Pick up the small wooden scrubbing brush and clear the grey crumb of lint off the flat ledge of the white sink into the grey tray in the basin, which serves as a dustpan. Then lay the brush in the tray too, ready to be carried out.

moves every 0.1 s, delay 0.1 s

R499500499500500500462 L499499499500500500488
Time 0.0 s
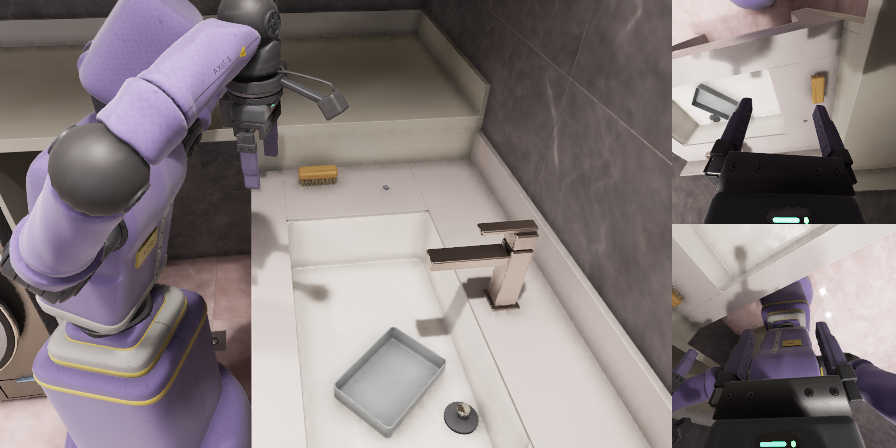C539 R475588390500600500481500402068e445560348 L469600451500600500519500598068e452581496

R500503497500501499500 L501502501500499500500
R503508495499502499500 L505507504500498500500
R509517490498504498500 L512514510500496500500
R515527484498506497500 L520523516500493500500
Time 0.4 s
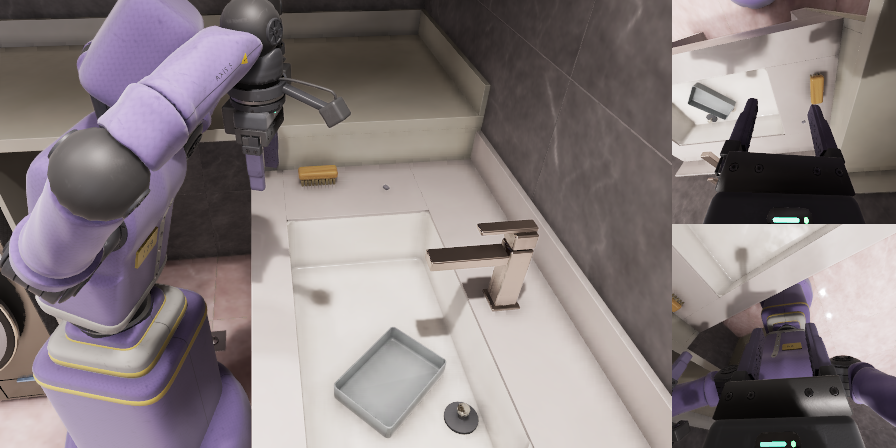C539 R477590389501600499478499402038e445560347 L471603452500600500517500599056e452582497

R519535479497507496500 L525530520500491500500
R521539477497508495500 L527533522501490499500
R522539476497509495500e506515487 L528534523501490499500
R522539476497509495500e507514491 L528534523500490499500
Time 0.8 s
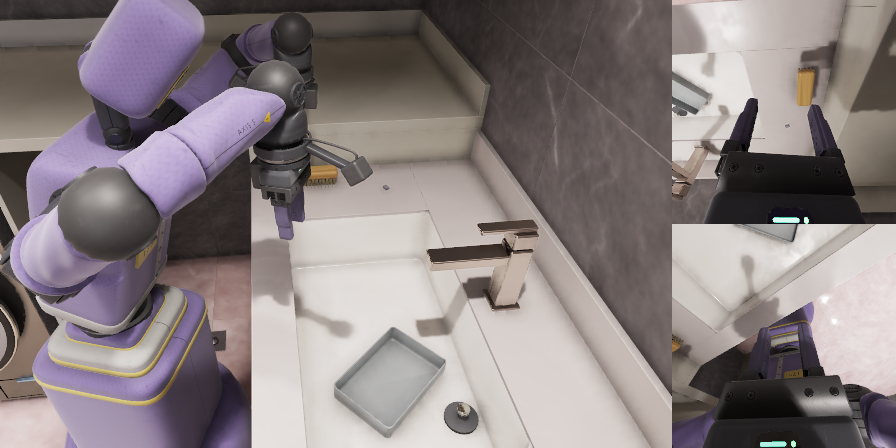C539 R486607380507600494467497406030e448566340 L482616461499600500504500600056e451592501

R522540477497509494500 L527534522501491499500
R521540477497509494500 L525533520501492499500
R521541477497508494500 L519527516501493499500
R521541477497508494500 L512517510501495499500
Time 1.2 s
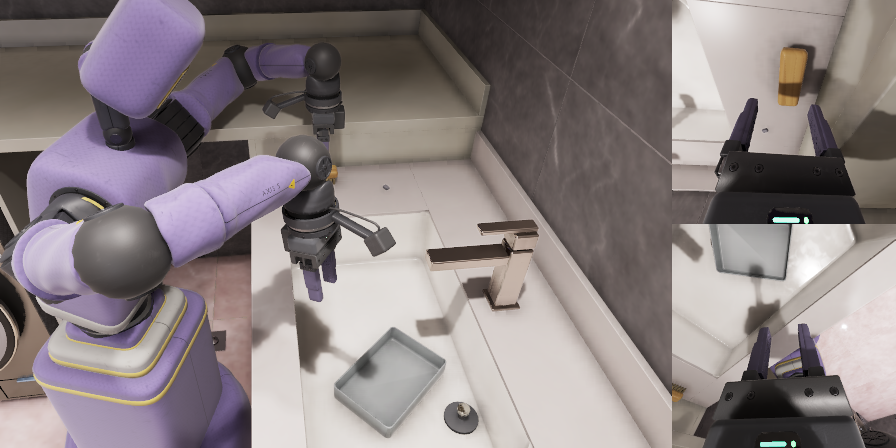C539 R497625370513598488454496411030e450573336 L494632471499600500490500600056e450598502

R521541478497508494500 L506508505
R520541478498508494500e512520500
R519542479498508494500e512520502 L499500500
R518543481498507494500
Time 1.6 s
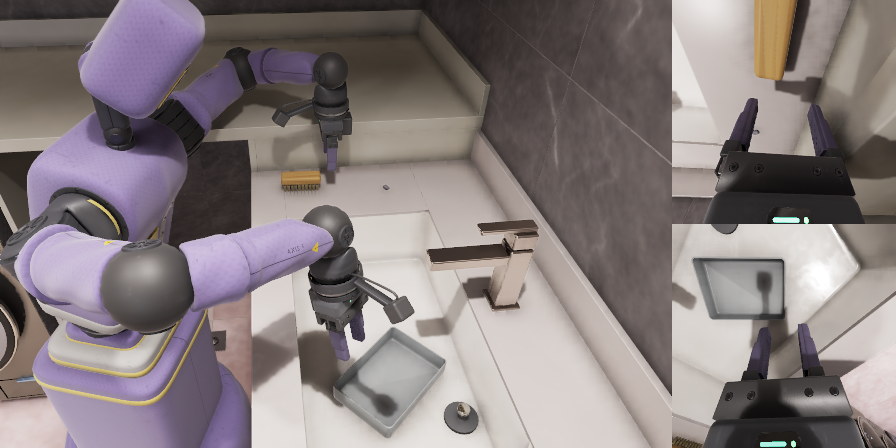C539 R506644361519597483443497418030e455582333 L497635473500600500487500599056e450600502

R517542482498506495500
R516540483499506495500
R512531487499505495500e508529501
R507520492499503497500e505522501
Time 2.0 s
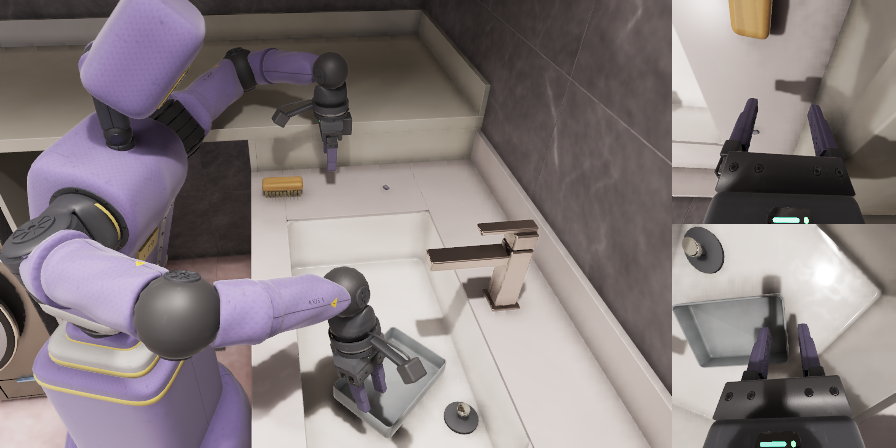C539 R514663353524595479436499423030e459593334 L497635473500600500487500599056e450600502

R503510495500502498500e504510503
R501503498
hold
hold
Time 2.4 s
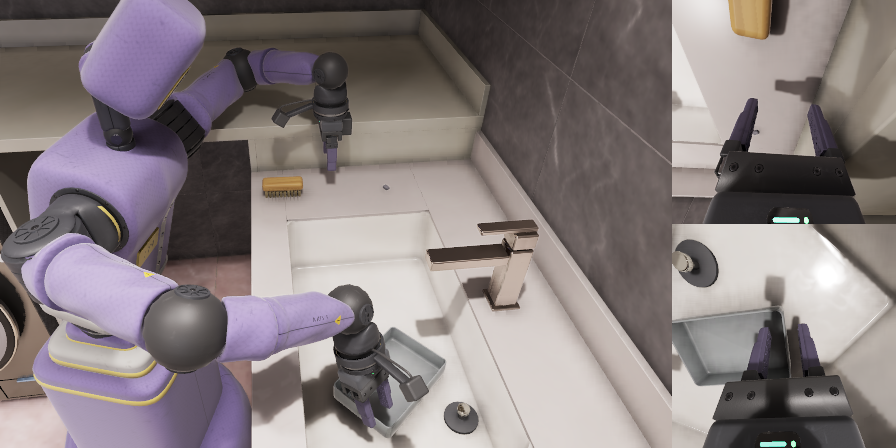C539 R516667352526594478434500425030e460598334 L497635473500600500487500599056e450600502

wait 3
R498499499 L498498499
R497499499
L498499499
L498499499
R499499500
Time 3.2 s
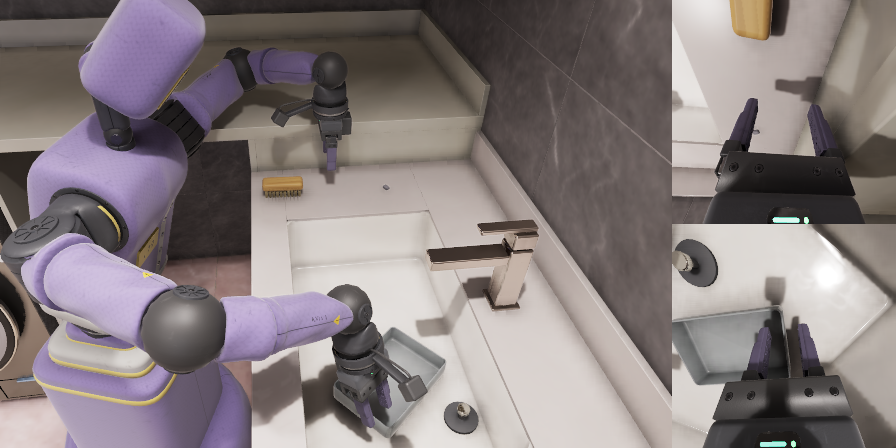C539 R515667351526594478434500425030e460598334 L497635473500600500487500599056e450600502

R499500500 L498499499
R499505499 L494499496
R499511499 L487499492
R499517499 L477500487499501500500
R498520499 L469501482
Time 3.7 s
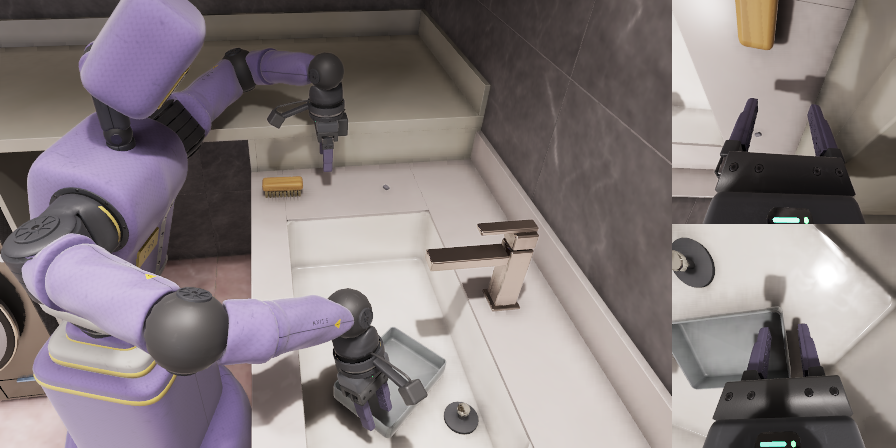C539 R515669351525594478434500425030e461599334 L494635471500600500487500599056e449600503

R498518499 L466504480500502500500
R499512499 L468509481
R499505500 L480515488500501501500
R499501500 L492520496
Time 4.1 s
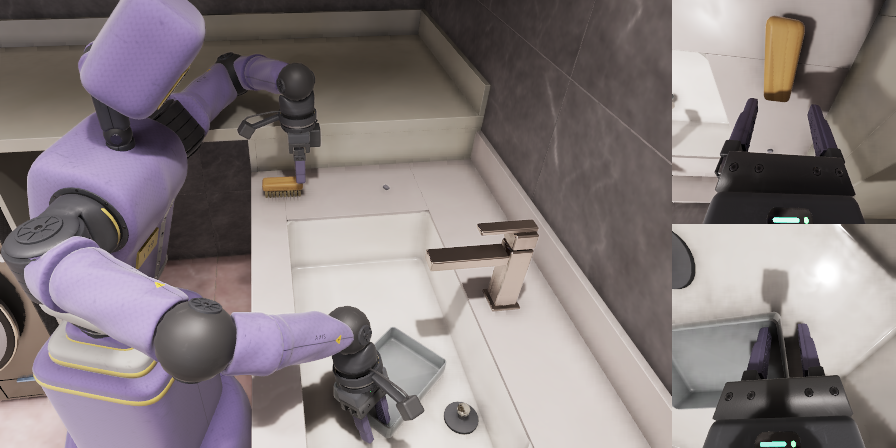C539 R515677351525594478434500425030e462604335 L481637463501600500490500599056e445603505

L498518500
L499512500
L499505499
hold
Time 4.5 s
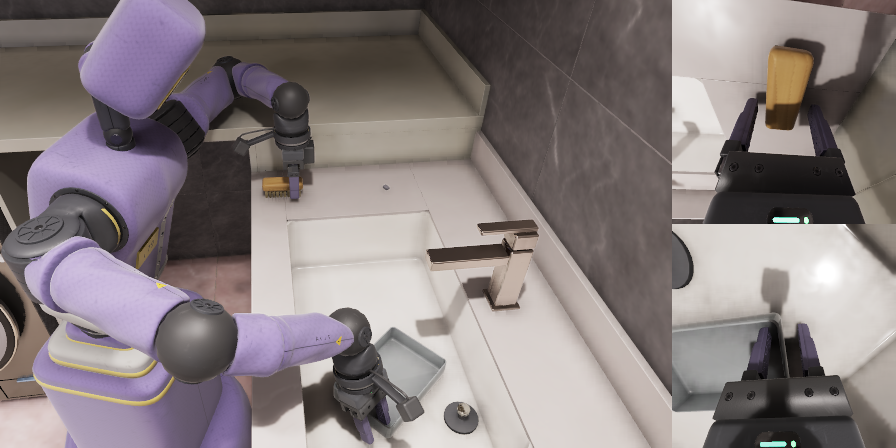C539 R516678351526594478434500425030e462604336 L479645462500600500490500600056e443605505

hold
R498499500500500500470 L499499500500500500460
L499499500500500500460
R499499499 L498499499500500500460
L498499499500500500460
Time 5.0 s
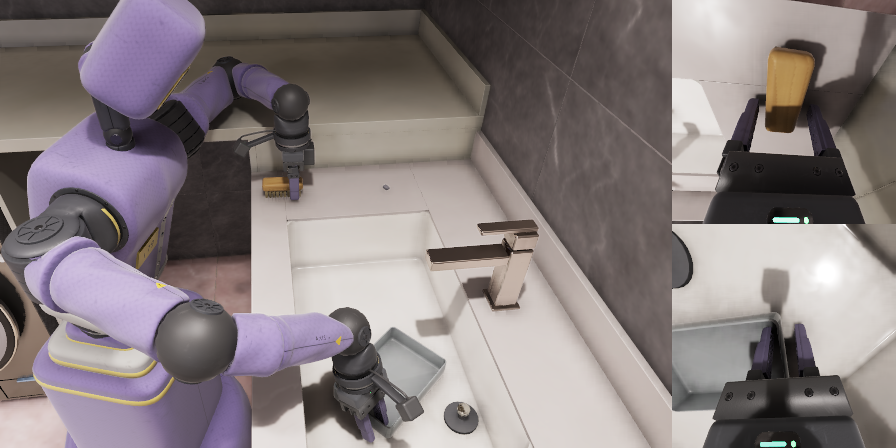C539 R515678351526594478434500425016e462604336 L479646462500600500490500600046e443605505

L499499500500500500468
hold
hold
hold
R500497506500497500500 L503495500
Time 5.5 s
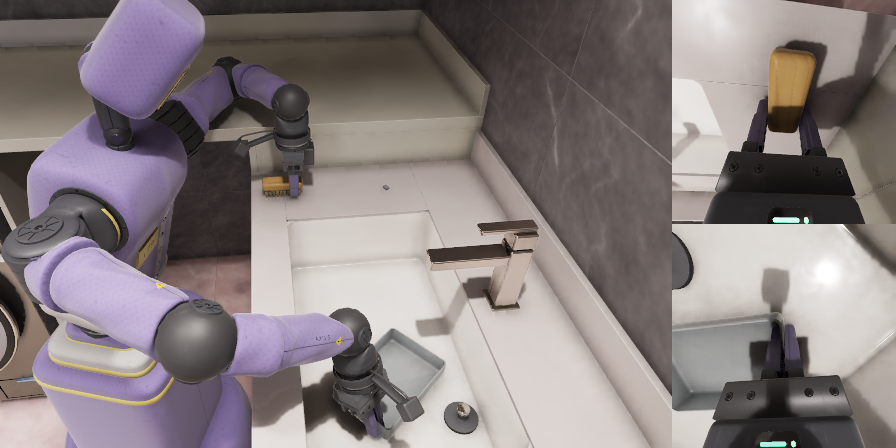C539 R516677351526594478434500425002e462604336 L479646462500600500490500600032e443606505

R503496513500493500500 L508489501
R507496525501487501500 L518484504
R511497537501482501500e512502523 L529481506500501499500
R513498545501478501500 L538487508500503499500
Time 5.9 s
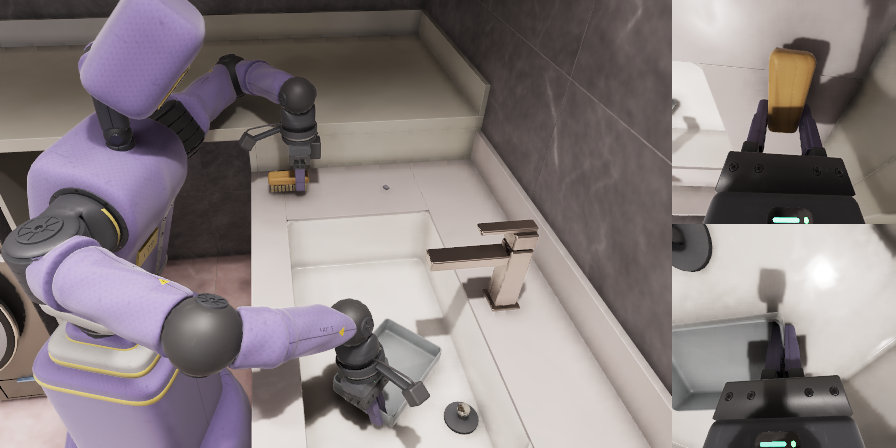C539 R517677355527594479440499420002e464605338 L482643463499600500490500600032e446603504

R514499548501476500500 L545496509500504499500
R515499548501476500500 L547501510501504499500
R514499548501476499500 L547501510501504499500
R514498548501477498500 L547501510500504499500
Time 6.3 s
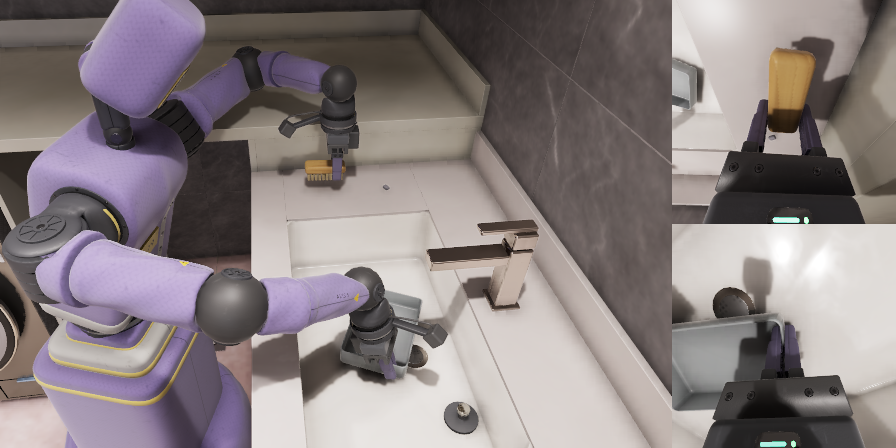C539 R524676378530595491475499403002e469607351 L503639468499600500495500600032e456598499

R513498545501479498500 L547501509500504498500
R508500536501484498500 L544501509501503498500
R504501528500489499500 L539501508501503499500
R502501520500493499500 L528500506501503499500
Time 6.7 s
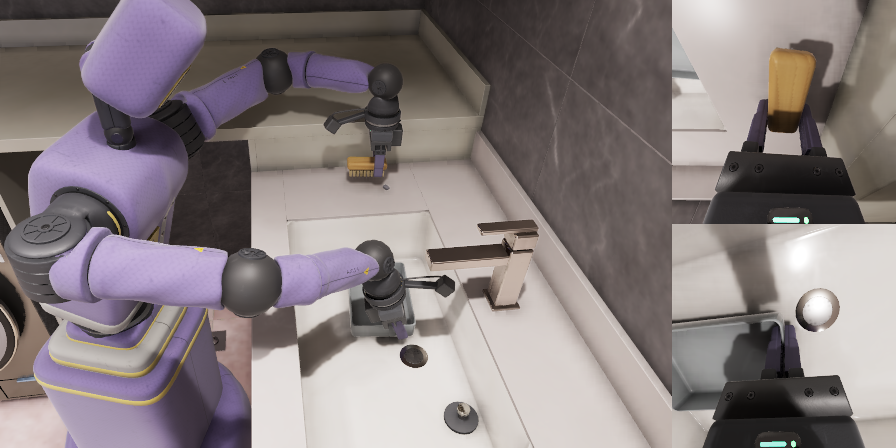C539 R530677398534594502506500400002e471612365 L524640472499600499501501600032e469595489

R499501514 L516500503
R497500507501499500500 L506499501
R497499501500499500500 L500499500
hold
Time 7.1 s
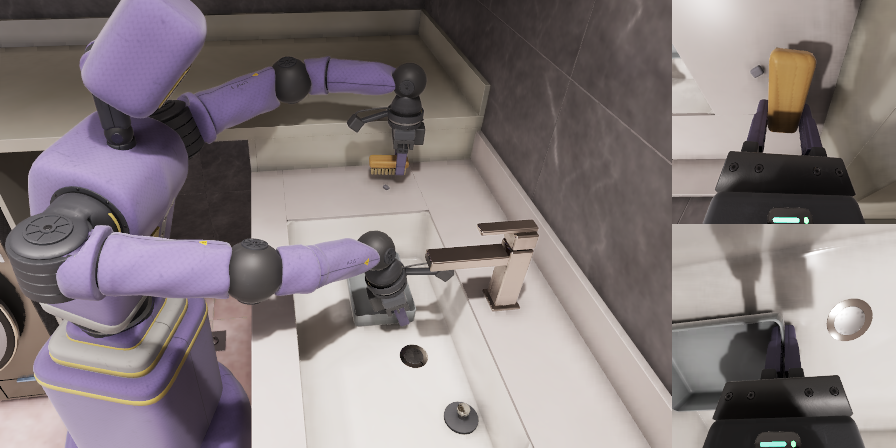C539 R531677405534594504512500401002e470615373 L533640474500600500503500600032e476595480

hold
L496506498500501500500
L495512497499502500500e503504499
L496511495
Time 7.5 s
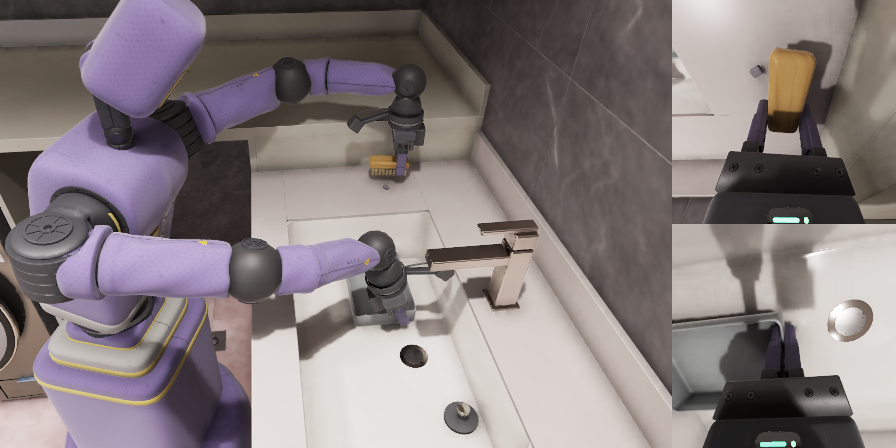C539 R531677405534594504513500401002e470615373 L533640474500600500504500600032e476596481

L496508491
L496505481
L496501470
L496500464
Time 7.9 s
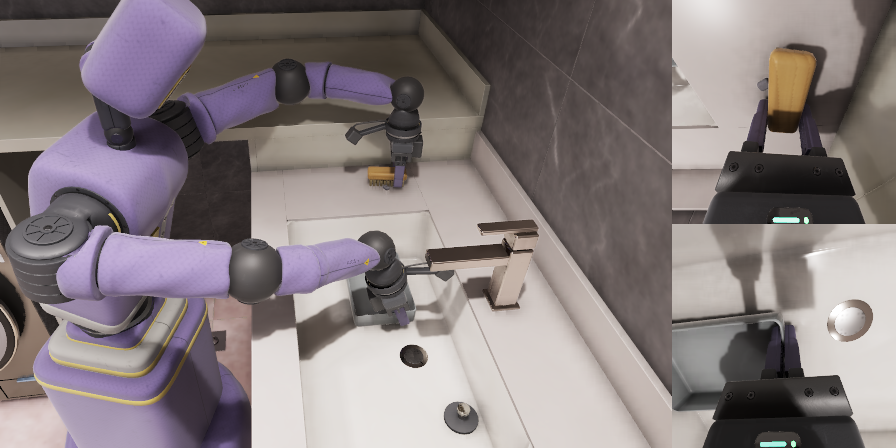C539 R531677405534594504513500401002e470615373 L532645470500600499505501600032e476596481

R497499499 L496500463
L496500463
L496500464e510497481
L496500464
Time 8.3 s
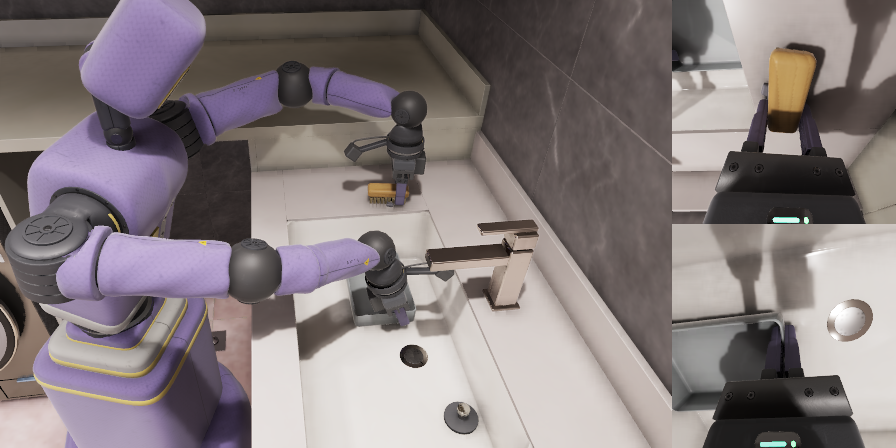C539 R531677405534594504513500401002e470615373 L531645454500600500505500600032e479596476

L496500464
L496500470
L497500477
L498499487
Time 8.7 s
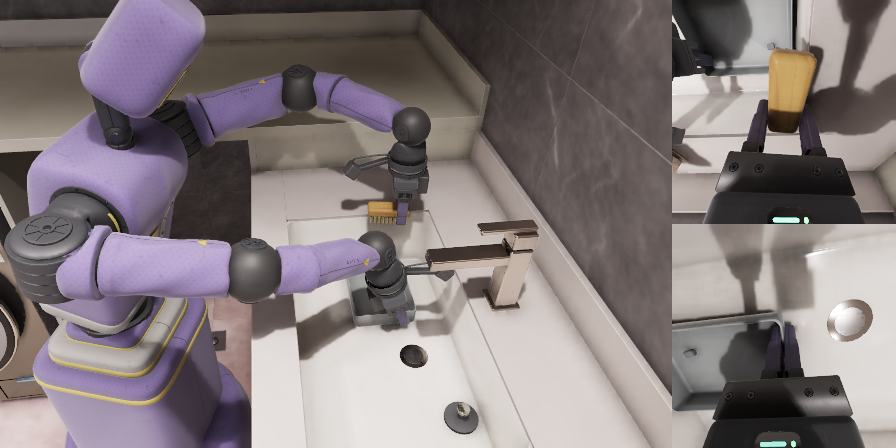C539 R532677405534594504513500401002e470615373 L530646440500600499505501600032e482595469

hold
hold
hold
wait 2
L497499500
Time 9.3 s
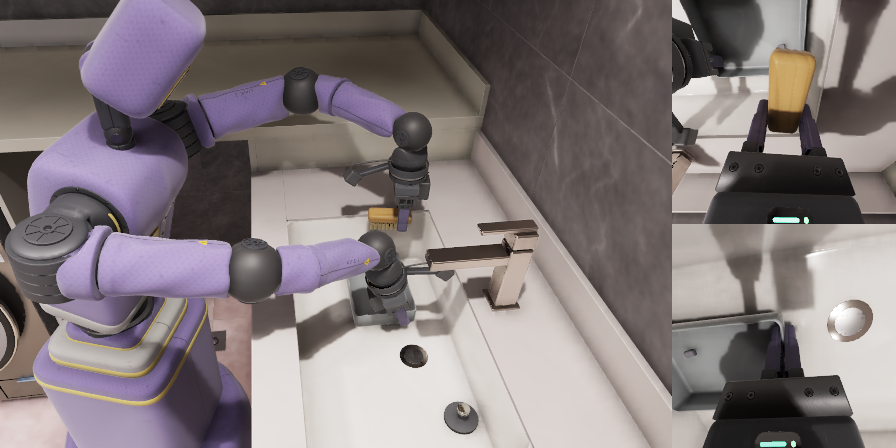C539 R532677405534594504513500401002e470615373 L530646436500600499505501600032e482595467

hold
hold
hold
L495503495500498500500
L492509489500496500500
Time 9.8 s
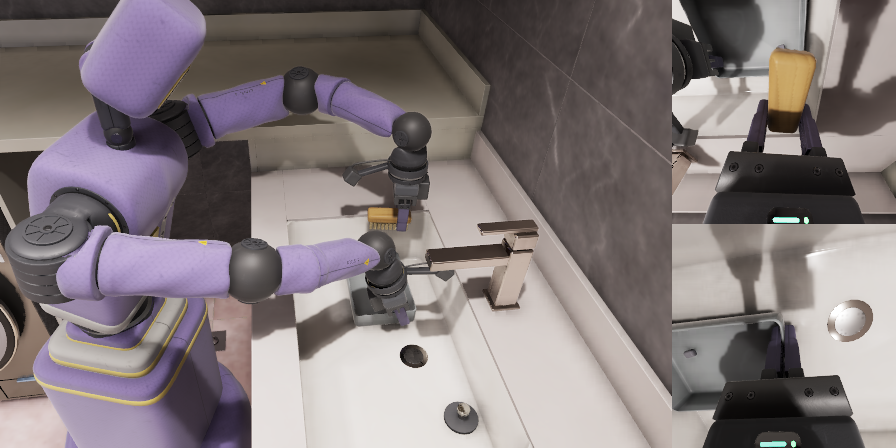C539 R532677405534594504513500401002e470615373 L530646437500600499505501600032e482595468

L490520484500494500500
L488532481500492500500
L490542484500492500500
L493546490500494500500e505522488
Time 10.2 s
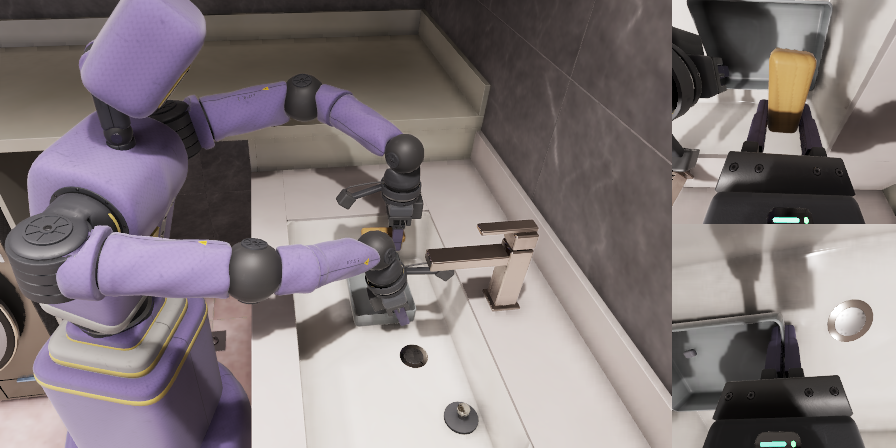C539 R532677405534594504513500401002e470615373 L527655430500600499496501600032e483598466

L496541496500496500500e504520488
L498532499e503518489
L498521500
L498512500500500499513
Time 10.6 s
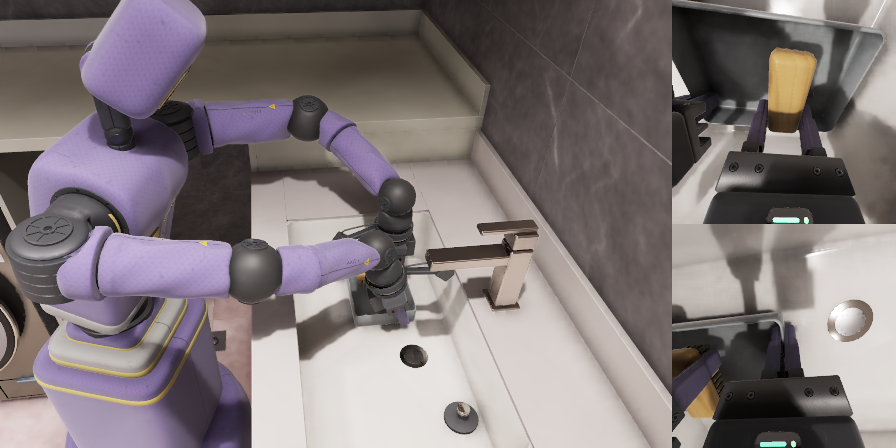C539 R532677405534594504513500401002e470615373 L525674427499600499489501599032e485606462

L498505500
hold
hold
hold
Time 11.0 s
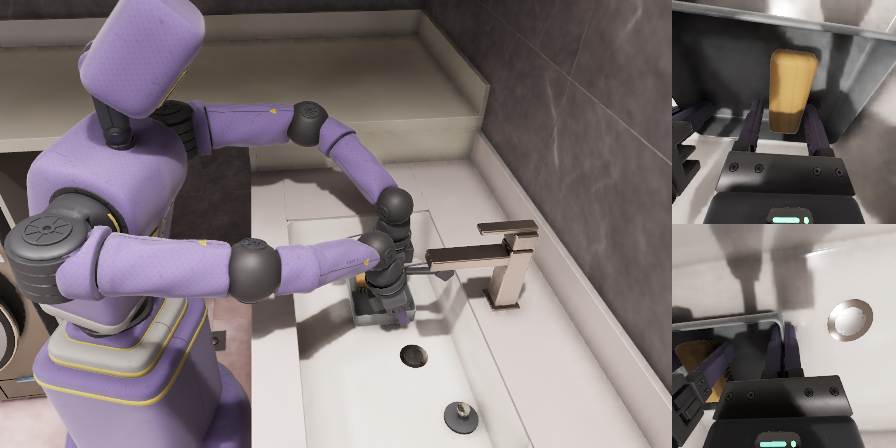C539 R531677405534594504513500401002e470615373 L525677427500600499489501599044e485608462

hold
L498495500
L498486501
L497472504
R496499498 L494461508
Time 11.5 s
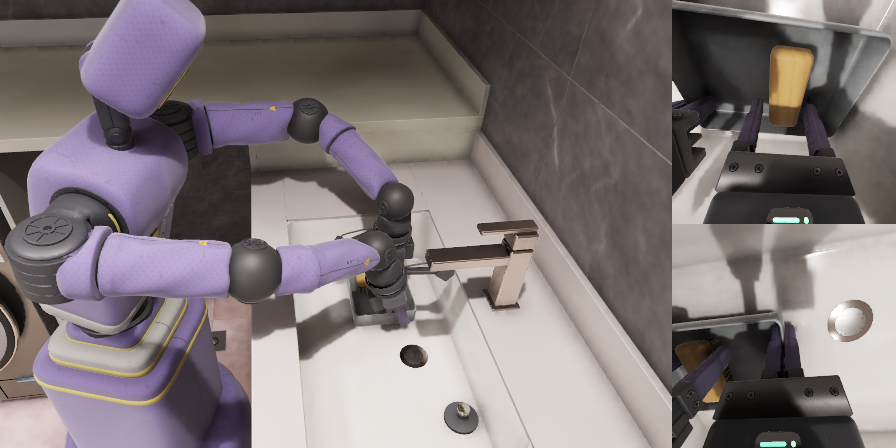C539 R532677405534594504513500401002e470615373 L525673428500600499489501599045e485607463

R495498492500501500500 L490456513
R494496484500504500500e502494487 L486454519500500501523
R492495472500509501500e501490478 L485454522
R488495463501514501500e500489470 L485455522
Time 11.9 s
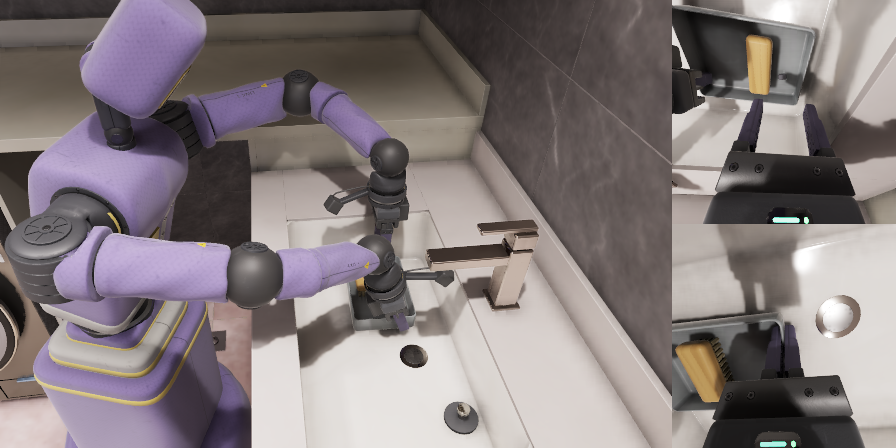C539 R531677400534594503508500400002e471613369 L521654435500600499489501599051e481598472

R485497457501518501500 L485457522
R481495458500521501500 L483451530
R480496461499521501500 L485463526e491487507
R484500456500522501500 L494483511e499493498
